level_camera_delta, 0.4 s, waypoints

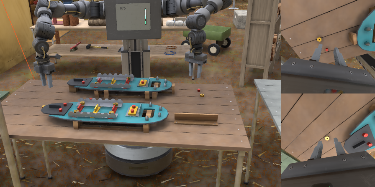R -508 605 1504, 1 100 1, 83 0 -56, 38. L 278 607 1591, -1 100 1, -77 -1 64, 38. Base. Camera 734, -1 41 91, 100 3 0

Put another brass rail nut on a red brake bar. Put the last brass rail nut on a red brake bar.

R470546481500467501500 L542546485500473499500 B500500500
